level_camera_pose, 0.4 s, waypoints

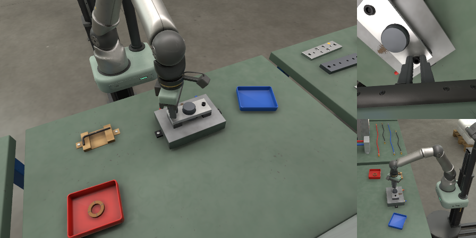R -33 499 436, 0 100 1, -19 1 -98, 12. Camera 1443, -3 77 63, 100 4 0
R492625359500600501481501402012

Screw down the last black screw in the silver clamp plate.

R492625359500600500448500415031
